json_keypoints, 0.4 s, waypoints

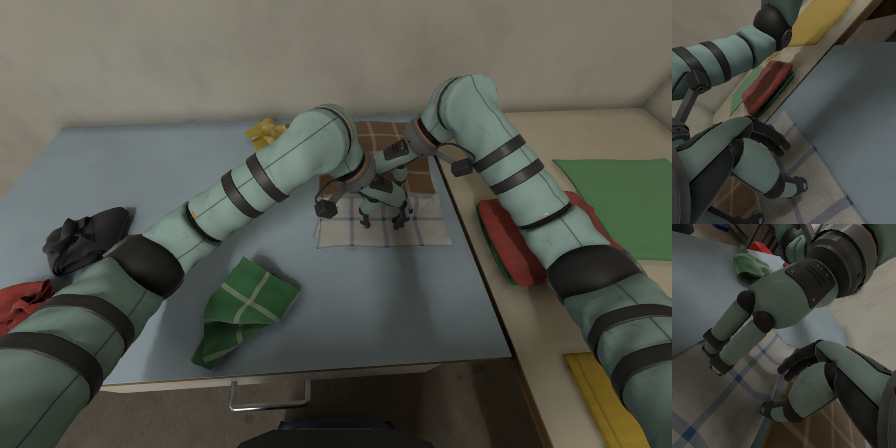R 587 -85 163, 0 2 -100, -2 100 2, 39, tips 13 13 104, 18 65 105, 3 65 105. L 514 -83 163, 0 -1 -100, -3 100 -1, 39, tips 12 -14 105, 18 -65 105, 3 -65 106. Base. Head 0 38. Camera 229 -1 566, 58 0 -82, 0 -100 0
{"right": {"points": [586.6, -87.1, 282.5, 587.3, -114.8, 162.1, 585.9, -55.6, 163.0], "thumb": [12.6, 13.4, 104.3], "index": [17.7, 65.3, 105.2], "middle": [3.1, 65.2, 105.3]}, "left": {"points": [514.3, -82.2, 282.8, 513.0, -53.6, 162.5, 514.7, -112.7, 163.0], "thumb": [12.3, -13.6, 104.5], "index": [17.7, -65.3, 105.3], "middle": [3.1, -65.4, 105.7]}, "base": [0.0, 0.0, 0.000], "head": [-0.001, 0.663]}

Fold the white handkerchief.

{"right": {"points": [586.5, -86.8, 262.0, 587.2, -114.3, 141.6, 585.7, -55.2, 142.5], "thumb": [12.7, 13.4, 104.3], "middle": [3.2, 64.5, 105.3]}, "left": {"points": [513.7, -82.8, 262.8, 513.4, -53.7, 142.6, 514.7, -113.1, 142.9], "thumb": [12.5, -13.8, 104.5], "index": [17.7, -64.9, 105.3], "middle": [3.2, -65.3, 105.6]}, "base": [0.0, -0.3, 0.000], "head": [0.001, 0.663]}
